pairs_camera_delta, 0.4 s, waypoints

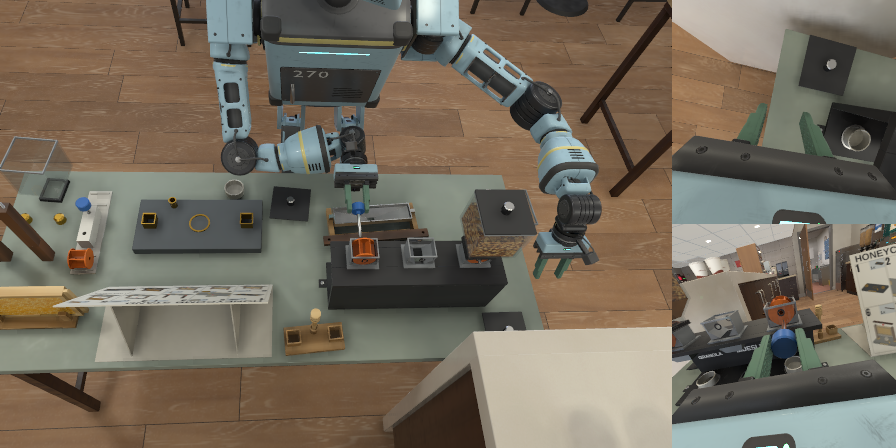R 56 -42 1222, 4 87 -49, -99 -1 -10, 32. L 539 124 1229, -5 76 65, -100 1 -9, 47. Base. Camera 1210, 8 -50 -86

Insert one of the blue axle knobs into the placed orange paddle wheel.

R: position x=+7 y=+2 z=-16 rotation rx=-0.6 ry=+1.0 rz=+1.1 grip=-32 | L: position x=+0 y=+0 z=+0 | base forward=+0 left=+0 turn_left=+0.0
